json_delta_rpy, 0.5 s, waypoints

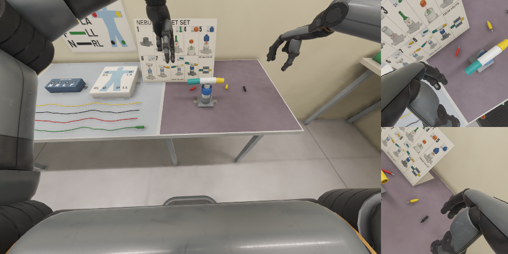R 600 -365 216, 0 -1 -100, 97 25 0, 58, tips 17 10 123, 27 83 125, 6 84 125, -13 40 67. L 597 58 249, -64 -2 -77, -77 0 64, 70, tips 17 -3 124, 27 -90 125, 6 -90 125, -13 -40 66. Base. Camera 122 -3 482, 57 -2 -82, -4 -100 0

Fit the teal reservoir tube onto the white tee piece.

{"done": true}
